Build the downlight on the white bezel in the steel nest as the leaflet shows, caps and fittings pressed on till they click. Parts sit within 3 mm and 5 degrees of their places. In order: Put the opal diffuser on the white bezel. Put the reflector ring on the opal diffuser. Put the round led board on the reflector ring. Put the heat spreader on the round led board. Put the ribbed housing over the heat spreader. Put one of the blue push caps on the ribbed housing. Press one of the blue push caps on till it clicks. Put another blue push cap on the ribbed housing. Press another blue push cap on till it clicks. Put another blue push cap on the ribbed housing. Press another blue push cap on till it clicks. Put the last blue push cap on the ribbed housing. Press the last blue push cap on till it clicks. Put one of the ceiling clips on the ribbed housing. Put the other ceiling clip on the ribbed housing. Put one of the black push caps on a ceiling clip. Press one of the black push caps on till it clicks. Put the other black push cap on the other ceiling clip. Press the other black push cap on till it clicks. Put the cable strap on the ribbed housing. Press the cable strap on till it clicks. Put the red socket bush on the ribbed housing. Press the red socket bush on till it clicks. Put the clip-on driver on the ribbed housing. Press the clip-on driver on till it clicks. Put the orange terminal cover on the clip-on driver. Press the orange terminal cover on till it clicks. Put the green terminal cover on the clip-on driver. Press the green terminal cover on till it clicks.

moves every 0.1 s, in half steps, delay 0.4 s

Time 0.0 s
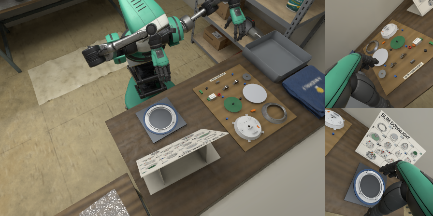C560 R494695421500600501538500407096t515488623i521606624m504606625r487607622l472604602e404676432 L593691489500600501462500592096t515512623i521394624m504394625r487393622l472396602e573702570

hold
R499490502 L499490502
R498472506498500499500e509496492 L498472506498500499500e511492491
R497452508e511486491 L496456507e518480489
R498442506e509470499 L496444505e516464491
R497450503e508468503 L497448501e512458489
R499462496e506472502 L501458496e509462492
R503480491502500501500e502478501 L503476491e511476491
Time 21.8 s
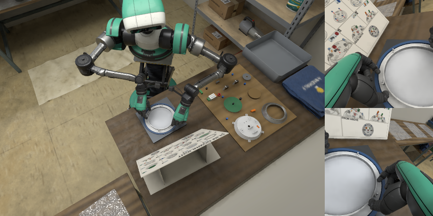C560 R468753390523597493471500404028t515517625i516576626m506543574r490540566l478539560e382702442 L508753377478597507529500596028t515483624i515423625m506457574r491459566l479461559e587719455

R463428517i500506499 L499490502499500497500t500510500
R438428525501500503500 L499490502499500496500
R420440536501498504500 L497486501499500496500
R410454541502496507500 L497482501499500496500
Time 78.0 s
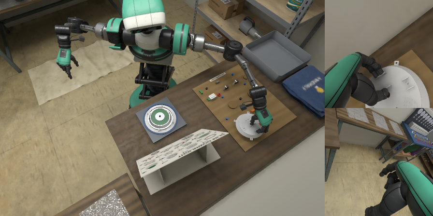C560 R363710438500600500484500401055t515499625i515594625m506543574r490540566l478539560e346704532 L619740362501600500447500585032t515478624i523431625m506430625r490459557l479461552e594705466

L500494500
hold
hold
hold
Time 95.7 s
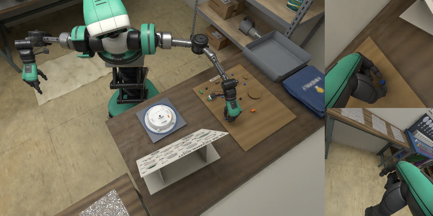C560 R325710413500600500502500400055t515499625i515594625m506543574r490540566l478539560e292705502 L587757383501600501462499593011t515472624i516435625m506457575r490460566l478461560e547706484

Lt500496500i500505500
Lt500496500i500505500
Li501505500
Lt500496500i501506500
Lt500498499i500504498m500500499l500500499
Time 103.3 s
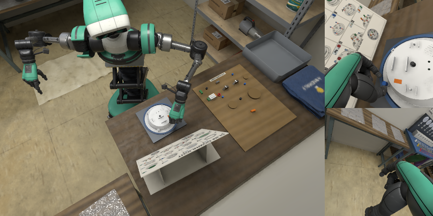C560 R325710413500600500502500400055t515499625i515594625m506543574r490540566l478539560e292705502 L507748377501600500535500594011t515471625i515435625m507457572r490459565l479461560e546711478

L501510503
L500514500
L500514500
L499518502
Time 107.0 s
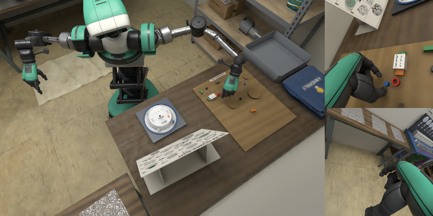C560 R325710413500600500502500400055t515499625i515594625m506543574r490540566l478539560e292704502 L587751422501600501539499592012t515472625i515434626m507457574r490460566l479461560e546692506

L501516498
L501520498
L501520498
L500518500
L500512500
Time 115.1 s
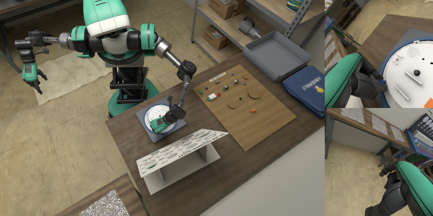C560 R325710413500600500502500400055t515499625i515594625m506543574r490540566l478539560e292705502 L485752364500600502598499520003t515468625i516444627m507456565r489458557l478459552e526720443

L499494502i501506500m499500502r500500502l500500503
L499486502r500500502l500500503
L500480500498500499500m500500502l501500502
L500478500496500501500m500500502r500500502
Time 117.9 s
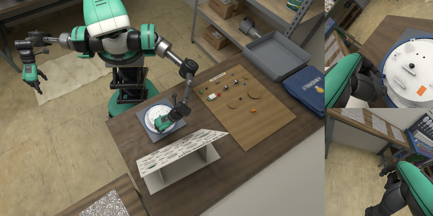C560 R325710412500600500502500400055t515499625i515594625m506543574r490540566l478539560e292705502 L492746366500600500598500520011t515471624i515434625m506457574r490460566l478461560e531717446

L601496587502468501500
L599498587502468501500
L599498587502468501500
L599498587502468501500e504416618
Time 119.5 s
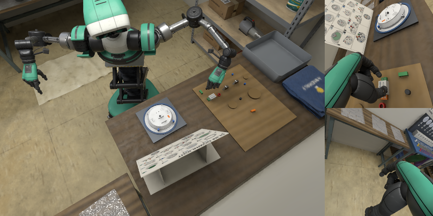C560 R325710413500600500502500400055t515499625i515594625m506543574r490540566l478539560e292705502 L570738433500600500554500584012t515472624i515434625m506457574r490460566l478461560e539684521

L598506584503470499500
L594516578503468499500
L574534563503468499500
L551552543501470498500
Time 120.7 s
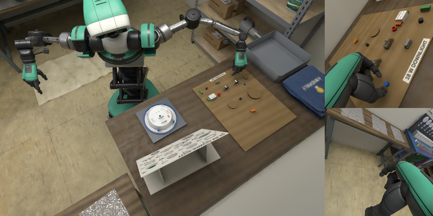C560 R325710413500600500502500400055t515499625i515594625m506543574r490540566l478539560e292705502 L610751469500600501501499600012t515472624i515434625m506457574r490460566l478461560e539694526

L501506498
L503514499
L503518499
L500518500
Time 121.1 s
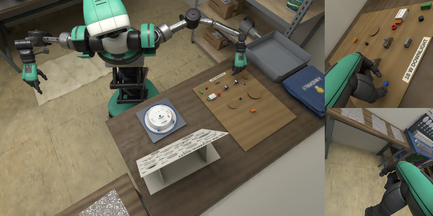C560 R325710413500600500502500400055t515499625i515594625m506543574r490540566l478539560e292705502 L610751469501600501501499600012t515472624i515434625m506457574r490460566l478461560e538693527

L500516500
L500512500
hold
hold
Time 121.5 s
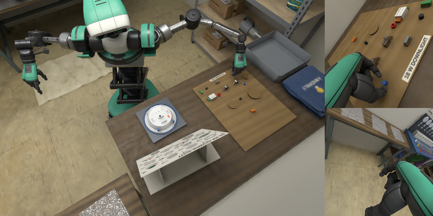C560 R325710413500600500502500400055t515499625i515594625m506543574r490540566l478539560e292705502 L610754468501600501501499600012t515472624i515434625m506457574r490460566l478461560e539695526

Lt500497500i500502500
Lt500495500i500505500
Lt500495500
Lt500495500i500505500
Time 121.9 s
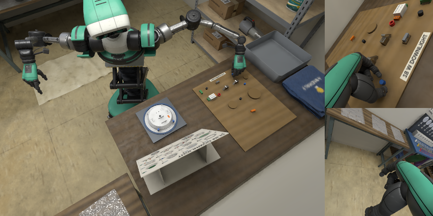C560 R325710413500600500502500400055t515499625i515594625m506543574r490540566l478539560e292705502 L610756468501600501501499600012t515472624i515434625m506457574r490460566l478461560e539695526

Lt500496500i501505500
Lt500496500i501505500
Lt500495500i501505500
Lt500496499i500504499m500500499
Lt501493497i501507497m500500497r500500497l501500497
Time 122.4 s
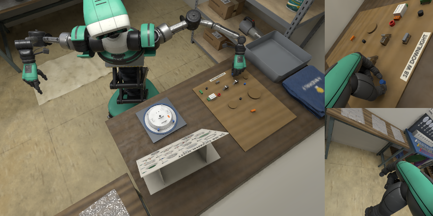C560 R325710413500600500502500400055t515499625i515594625m506543574r490540566l478539560e292705502 L610756468501600501501499600003t515466624i515439625m506457574r490460566l478461560e539695526

hold
Lt500490497i501509497m500500497
Li501508498m500500497r500500497l501499497
Lm500500497
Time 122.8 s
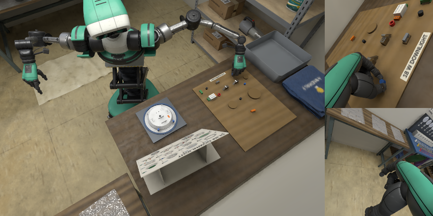C560 R325710413500600500502500400055t515499625i515594625m506543574r490540566l478539560e292705502 L610756468501600501501499600001t515465625i516442626m506457574r490460566l478461560e539695526

hold
Lt501491498m500500497r500499497l500500498
L500498500
L500484500
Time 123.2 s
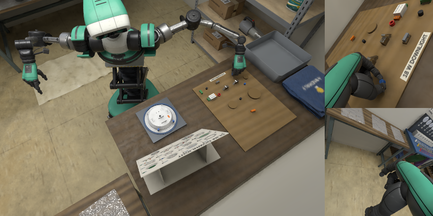C560 R325710413500600500502500400055t515499625i515594625m506543574r490540566l478539560e292705502 L610756468501600501501499600000t515464624i516442626m506456570r490460562l479461556e539695526

L498468499t502491497m500500497r500499499l500499499
L492450497
L480436489
L453436476500502500500
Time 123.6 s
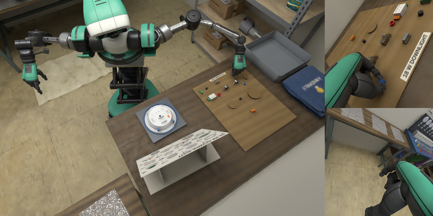C560 R325710413500600500502500400055t515499625i515594625m506543574r490540566l478539560e292705502 L610756468501600501501499600000t515464625i516442626m506456567r490459559l479460553e539695526

L426446462500504500500
L409466452499508502500e470466532
L402482447499510502500
L398494446499510502500
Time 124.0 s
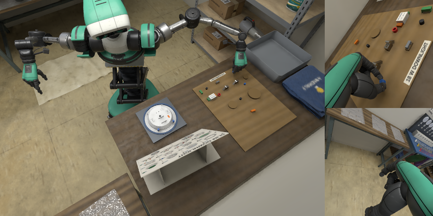C560 R325710413500600500502500400055t515499625i515594625m506543574r490540566l478539560e292705502 L608745467501600501501499600000t516464624i516442626m507456564r490459558l478459553e536690529

L398496446499510502500
L398498446499510502500
L400498447499510502500
L400496447499510502500e491480501
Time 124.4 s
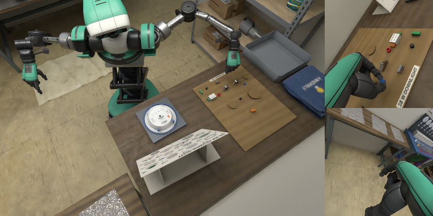C560 R325710413500600500502500400055t515499625i515594625m506543574r490540566l478539560e292705502 L589739457501600501506499600000t516464624i516442626m507456564r490459558l478459553e530684535

L400496447499510502500e494478494
L399496444497510501500e499478489
L399498444497512501500e503482484
L400496447499512502500
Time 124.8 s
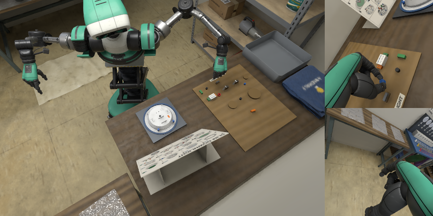C560 R325710413500600500502500400055t515499625i515594625m506543574r490540566l478539560e292705502 L568738445501600501513499599000t516464624i516442626m507456564r490459558l478459553e528680537

L399498449499510502500t500492498i501510497m500499500r500499499
L400496447499510502500
L400496447499510502500
L400496447499510502500
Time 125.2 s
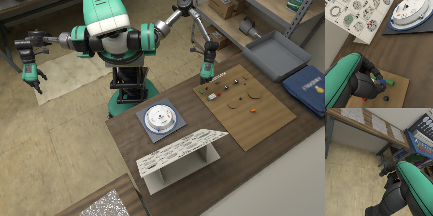C560 R325710413500600500502500400055t515499625i515594625m506543574r490540566l478539560e292705502 L547738434501600501521499598000t516464624i516442626m507456564r490459558l478459553e528676534

L400496447500510500500
L400496447500510500500e523478434
L400498447497510501500e521480427
L400498447497510501500
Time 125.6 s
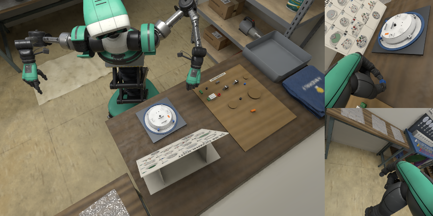C560 R325710413500600500502500400055t515499625i515594625m506543574r490540566l478539560e292705502 L526737423500600501528499596001t515464625i516442626m507455564r490458557l478459553e532672526

L402496446497510501500
L402496446499510502500e520500403
L402498446499510502500e510494398
L405500444498510499500e492480394
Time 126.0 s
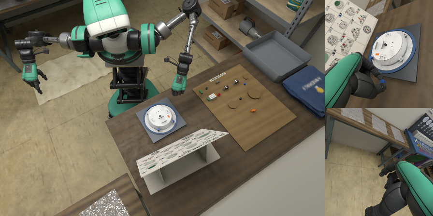C560 R325710413500600500502500400055t515499625i515594625m506543574r490540566l478539560e292705502 L505737412500600501535499594001t515464625i516442626m507455564r490458557l478459553e536668510

L407506445498508499500e470464395
L419524453497508501500e459460404
L436540463499510502500e458468418
L463546477499508502500e471484442
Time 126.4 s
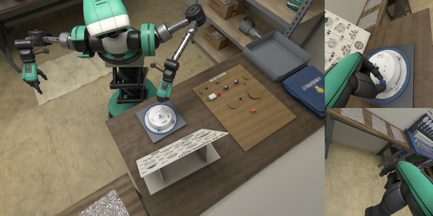C560 R325710413500600500502500400055t515499625i515594625m506543574r490540566l478539560e292705502 L485737400500600501542499591001t515464625i516442626m507455564r490458557l478459553e538666489

L487546489497506501500e485496463
L499530496e495500484
L502516501e496498492
L502506501e499498497
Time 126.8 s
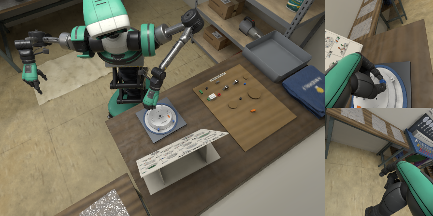C560 R325710413500600500502500400055t515499625i515594625m506543574r490540566l478539560e292705502 L469742392500600502548498588001t515464625i516442626m507455564r490458557l478459553e530660472

Le500498500
hold
hold
hold
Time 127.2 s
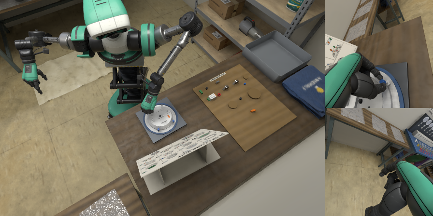C560 R325710413500600500502500400055t515499625i515594625m506543574r490540566l478539560e292705502 L468748391500600501550500587001t515464625i516442626m507455564r490458557l478459553e529660469

L500502500501500503500
L499506497502502505500
L499508497502502505500
L500508500
L500504500
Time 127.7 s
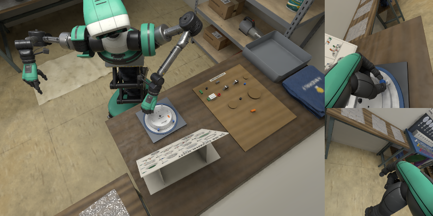C560 R325710413500600500502500400055t515499625i515594625m506543574r490540566l478539560e292705502 L468748391499600501550500587001t515464625i516442626m507455564r490458557l478459553e529660469

L499504502
L500504500
L500506500
L500506500
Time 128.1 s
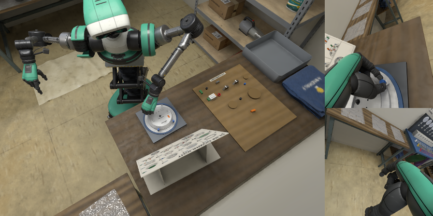C560 R325710413500600500502500400055t515499625i515594625m506543574r490540566l478539560e292705502 L468750391497600502551500586001t515464625i516442626m507455564r490458557l478459553e530662468

hold
L502502501
L502502501
hold
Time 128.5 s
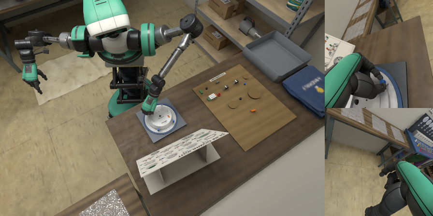C560 R325710413500600500502500400055t515499625i515594625m506543574r490540566l478539560e292705502 L467751391497600502551500586001t515464625i516442626m507455564r490458557l478459553e530662467

hold
L500500500
Lt501493498i501506498
L500498500t500498499i500502499
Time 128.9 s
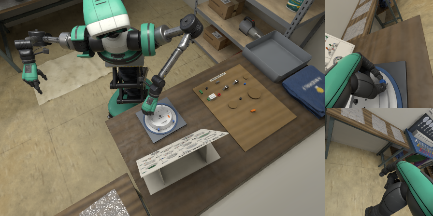C560 R325710413500600500502500400055t515499625i515594625m506543574r490540566l478539560e292705502 L468751391497600502551500586001t515464625i516442626m507455564r490458557l478459553e530662467

Lt500501500i500499500
Lt500501500i500499500
Lt500502500i500498500
Lt500502500i500498500
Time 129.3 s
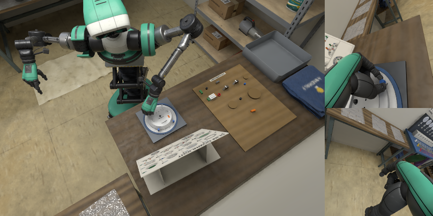C560 R325710413500600500502500400055t515499625i515594625m506543574r490540566l478539560e292705502 L468751391497600502551500586001t515465625i516442626m507455564r490458557l478459553e530662467

Lt500505500i499495500m500500501r500501501l500500501
Lt500505500i499495500m500502504r500500502l500501504
Lm500501504r500502506l500501503
Lm500503505l500500503
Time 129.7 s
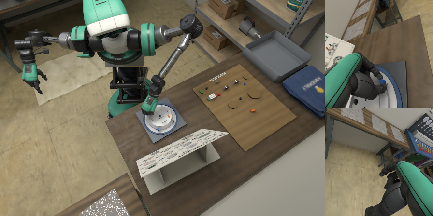C560 R325710413500600500502500400055t515499625i515594625m506543574r490540566l478539560e292705502 L468751391497600502551500586004t515467625i516440626m507455564r490458557l478459553e530662467

Lm500501504r500500504l500500503
Lr500500502l501500502
Lm500500502r500500502
L500492500m500499502l501500501
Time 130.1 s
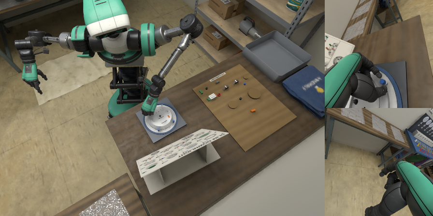C560 R325710413500600500502500400055t515499625i515594625m506543574r490540566l478539560e292705502 L468751391497600502551500586011t515472625i515435626m507457569r490460562l478460556e530662467

L499484502r500500502
L499480502498500495500t500499500
L499484502496500492500m499499502l500501501e481474506
L506490508496500492500e487478513
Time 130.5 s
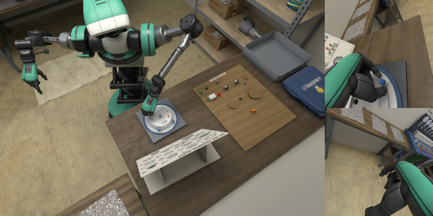C560 R325710413500600500502500400055t515499625i515594625m506543574r490540566l478539560e292705502 L468751391497600502551500586011t515472625i515435626m507458572r490460565l479460558e530662468

L509496516
L513498519
L513502519
L507504511
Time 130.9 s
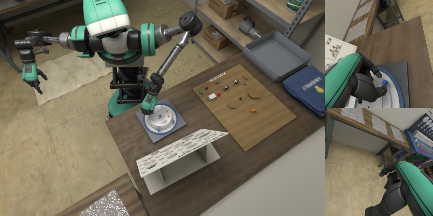C560 R325710413500600500502500400055t515499625i515594625m506543574r490540566l478539560e292705502 L468748391501600500551500586010t515471625i515435626m506457574r490460566l479461559e528659470

L501508504
L500512500
L500514500
L501518503
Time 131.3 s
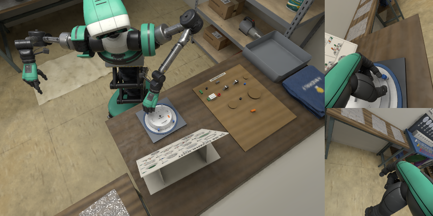C560 R325710413500600500502500400055t515499625i515594625m506543574r490540566l478539560e292705502 L470748395501600499550500586010t515471625i515435626m506456575r490460566l479461560e530660473

L501520503
L503520503i500499500
hold
hold
